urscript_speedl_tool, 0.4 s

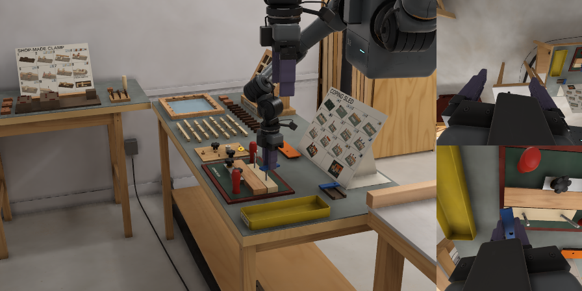R 162 768 1770, 0 100 0, -51 0 86, 23. L 124 290 1079, 0 100 0, -4 0 100, 94. Base. Camera 883, -1 36 93, 100 2 0

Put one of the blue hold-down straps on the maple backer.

speedl(in_tool([0.024, 0.038, -0.011, 0.00, 0.00, 0.52]), a=5) # right
rq_move(255) # right
speedl(in_tool([0.000, 0.000, 0.000, 0.00, 0.00, 0.00]), a=5) # left
rq_move(0) # left
set_base([0.000, 0.000, 0.000])
